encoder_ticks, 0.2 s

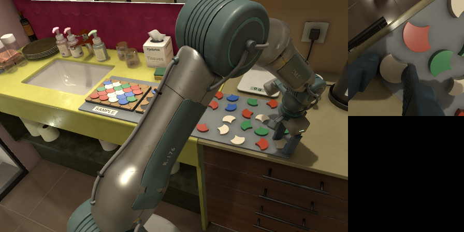R joints 30 38 98 15 41 9, 559 -261 847, 14 12 -98, 76 62 19, 43. Torso joints 109. Base. Camera -76 -242 1500, 65 37 -67, 40 -91 -12
2394,2475,3163,2221,2520,2155,43,109,0,0,2048

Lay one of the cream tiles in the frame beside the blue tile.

2395,2476,3163,2222,2520,2154,31,109,0,0,2048
